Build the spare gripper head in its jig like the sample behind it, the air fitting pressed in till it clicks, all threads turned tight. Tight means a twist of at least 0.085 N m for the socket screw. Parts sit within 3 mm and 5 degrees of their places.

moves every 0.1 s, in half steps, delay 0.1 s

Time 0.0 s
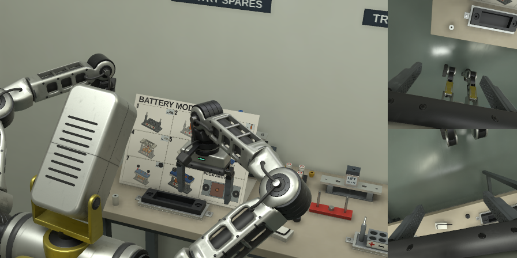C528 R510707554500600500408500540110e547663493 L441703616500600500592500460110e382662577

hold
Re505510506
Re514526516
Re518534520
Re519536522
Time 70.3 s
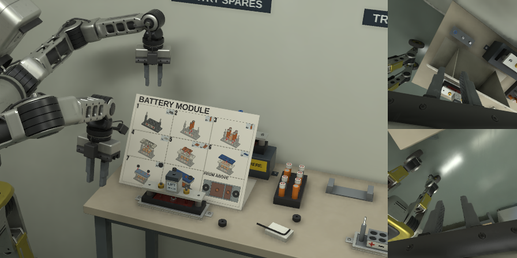C528 R437726595492598485588500453032e419647539 L471699706500600499600500503029e404663723

L532594551502448499500
L522608530502436499500
L516612511502424499500
L508610499502424499500e507532501
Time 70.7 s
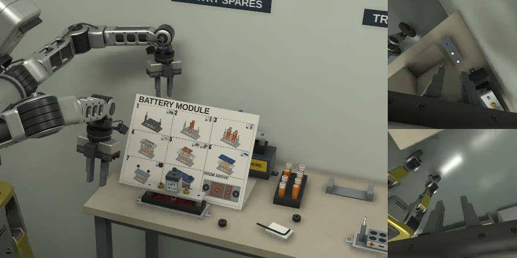C528 R437726595492598485588500453032e419647539 L478718718500600499589501545029e406667723

L506604493502432499500e506530499
L503596492499446498500
L500584491499464498500
L499572494500478500500
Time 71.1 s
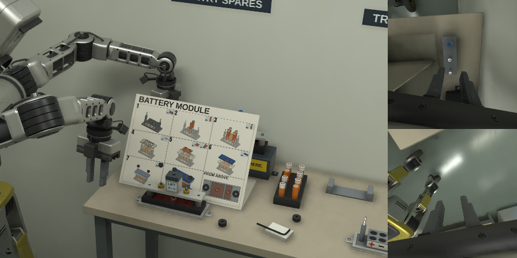C528 R437726595492598485588500453032e419647539 L479741718500600500556500583029e409673722

L499560494500490500500
L500540496499496498500
L500520500
hold
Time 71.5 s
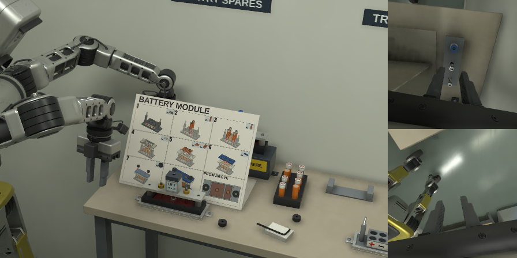C528 R437726595492598485588500453032e419647539 L479754716500600500546500589029e411676721

hold
L499500498
hold
L500502500
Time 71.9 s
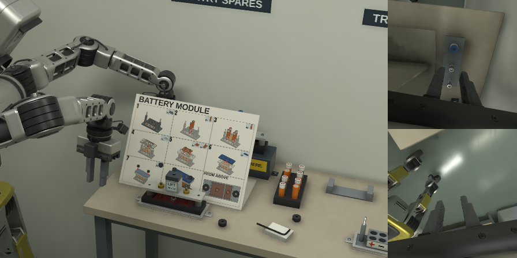C528 R437726595492598485588500453032e419647539 L479755716500600500546500589029e411676721

L498516501
L497528499
L499524498
L499514498
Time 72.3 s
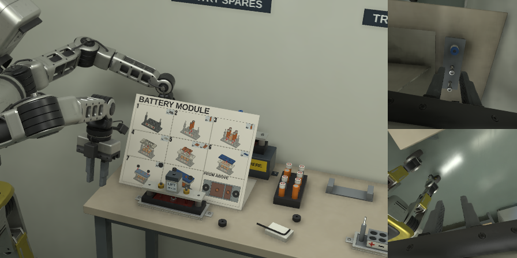C528 R437726595492598485588500453032e419647539 L479758716500600500546500589029e412677721

hold
hold
L500500500500500500471
hold
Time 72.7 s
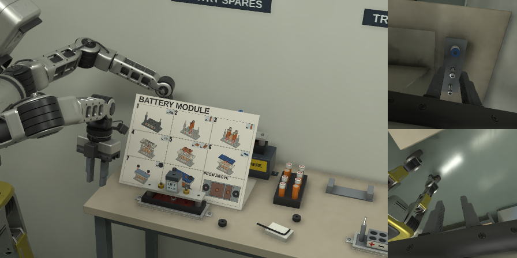C528 R437726595492598485588500453032e419647539 L479760716500600500547500589029e412677721

hold
hold
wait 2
L500482500
L500462500
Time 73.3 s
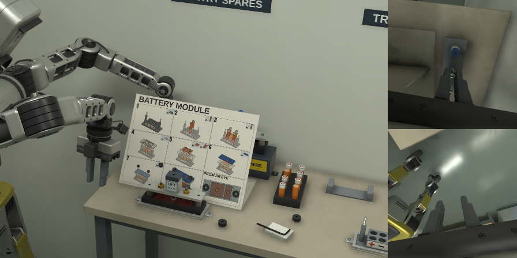C528 R437726595492598485588500453032e419647539 L479760716500600500546500589009e412677721

L503446501500498500500
L505436506500494500500
L511416506501488502500
L514398502501482502500
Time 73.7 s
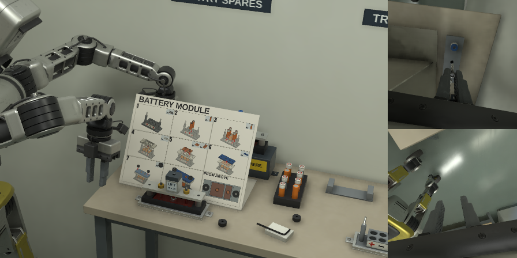C528 R437726595492598485588500453032e419647539 L479748717501600499545500589009e410675722

L517390499500478500500
L515388500500478500500
L516388497501476502500
L514388492503472501500
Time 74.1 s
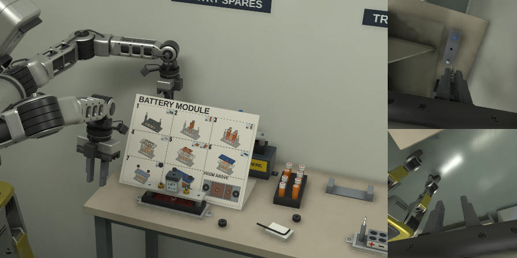C528 R437726595492598485588500453032e419647539 L483725717500600499530500595009e410670721

L510390478502466499500
L505394467500460500500
L499404448500454500500
L490418430500446500500e511458480
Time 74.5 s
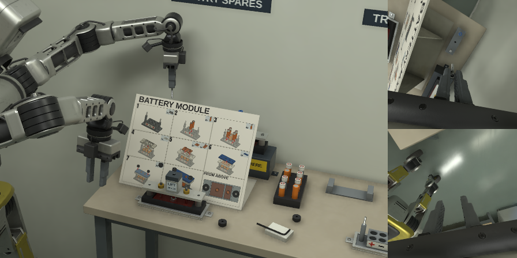C528 R437726595492598485588500453032e419647539 L485700713501600500505500600009e415662717

L483444413501436502500
L477474401498430501500
L477510399498428501500
L477540401498426501500
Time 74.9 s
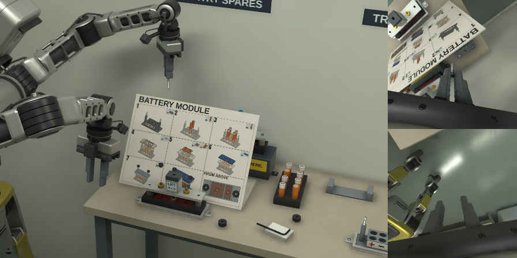C528 R437725595492598485588500453032e419647539 L482687694501600501459500591009e416656713

L481564408498430501500
L479576415498436501500
L480584421498440501500e512508492
L483588427499442498500
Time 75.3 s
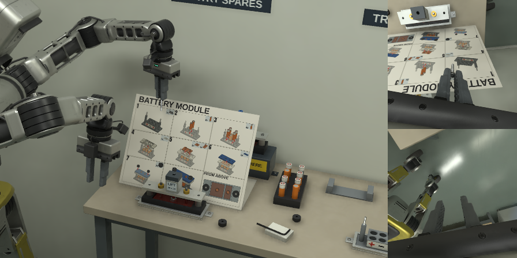C528 R437726595492598485588500453032e419647539 L477699674500600501419499558009e418658713

L484588430499446498500
L485586432498448501500
L486582439498452501500
L485578443498454501500
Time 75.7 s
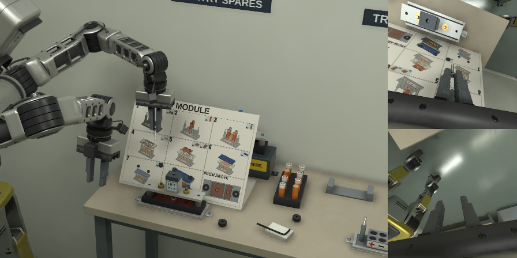C528 R437725595492598485588500453032e419647539 L473718658500600501402500520009e423660709

L488574448499458498500
L490570452499464498500e528508470
L492562462500472500500
L493554475500478500500
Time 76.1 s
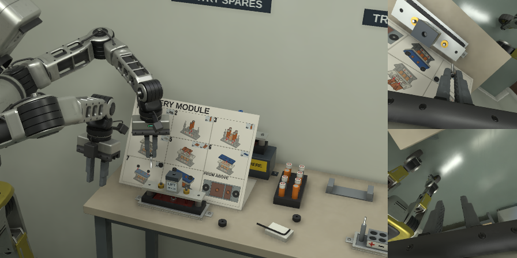C528 R437725595492598485588500453032e419647539 L471735646500600501401500489009e430662703

L497538488
L498520496
hold
hold
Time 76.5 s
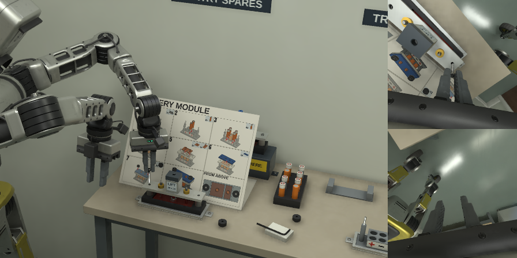C528 R437726595492598485588500453032e419647539 L470744643500600501402500479009e433665699

hold
L500504500
L500510500
L500512500
L500512500
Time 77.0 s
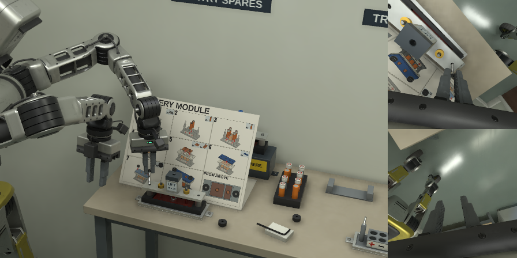C528 R437726595492598485588500453032e419647539 L470745643500600501402500479009e433665699

L500514500
L500514500
hold
hold
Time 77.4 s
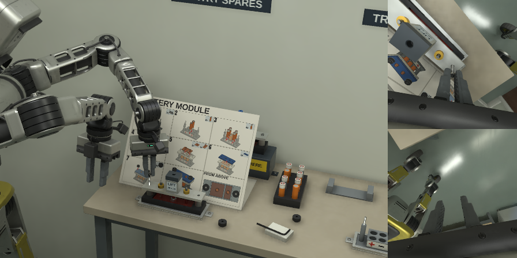C528 R437726595492598485588500453032e419647539 L470748643500600501402500479009e433667699

hold
L500512500
L500524500
L500528500
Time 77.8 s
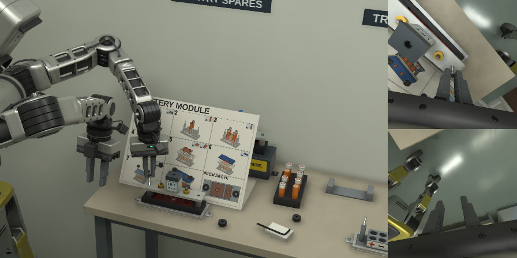C528 R437725595492598485588500453032e419647539 L470749643500600501402500479009e434667699

L500528500
L500522500
L500514500
hold
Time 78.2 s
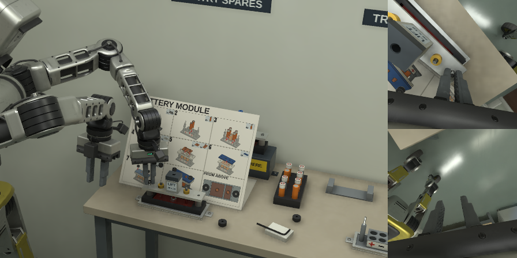C528 R437726595492598485588500453032e419647539 L470755643500600501402500479009e435670698

L500504500
hold
hold
L500504500500546500500
L500504500500592500500e500500500
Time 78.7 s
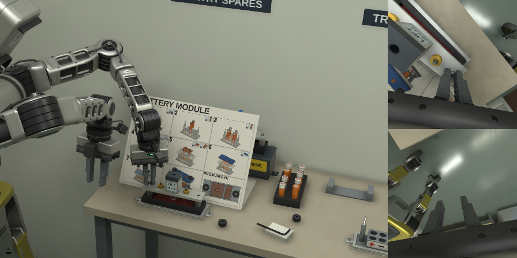C528 R437726595492598485588500453032e419647539 L470755643500600501400500493009e435670698

L500504500500608500500
L500504500500608500500
L500504500500610500500
L500504500500610500500e500500500
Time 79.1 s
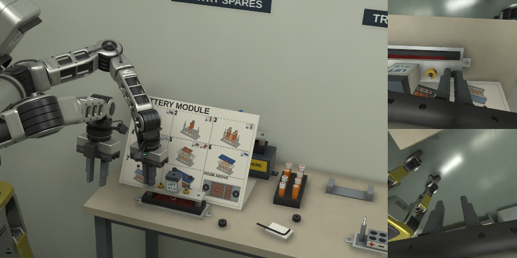C528 R437726595492598485588500453032e419647539 L470755643501600500420500560009e435671698

L500504500501610502500
L500504500501610502500
L500504500500610500500
L500502500500610500500
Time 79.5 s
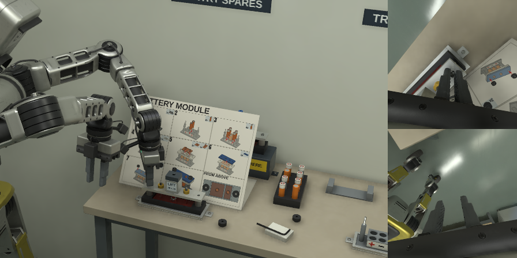C528 R437726595492598485588500453032e419647539 L470755643500600500490500600009e435671698

L500502500500610500500e500500500
L500502500500610500500
L500502500500610500500
L500502500500610500500
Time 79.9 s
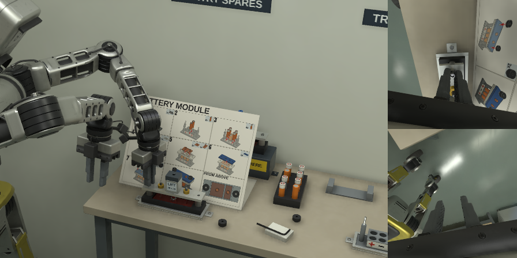C528 R437726595492598485588500453032e419647539 L470755643501600500574499567009e434672699

L500502500501610502500e500498500
L500502500501608502500
L500502500500608500500
L501502502500610500500
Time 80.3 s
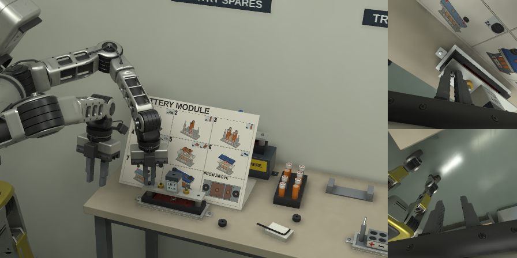C528 R437725595492598485588500453032e419647539 L470755643500600501600500501009e435672698

L501502502500610500500e501498497
L501502502500608500500
L500502500500608500500
L500502500500608500500
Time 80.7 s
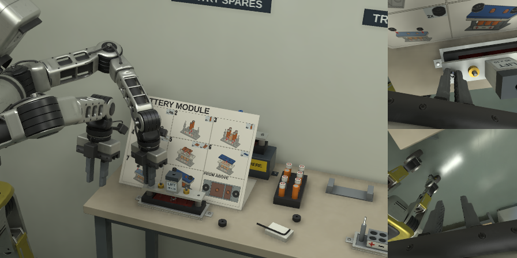C528 R437726595492598485588500453032e419647539 L470755643500600500568500426009e434672699

L500502500500608500500
L501502502501608502500e500498500
L501502502501608502500
L500502500500608500500
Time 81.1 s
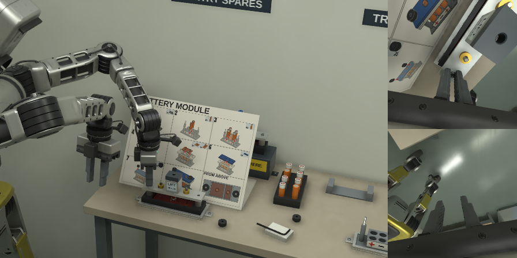C528 R437725595492598485588500453032e419647539 L470755643500600500492500400009e434673699

L500502500500608500500
L500502500500602500500e500498500
L500502500500564500500
hold
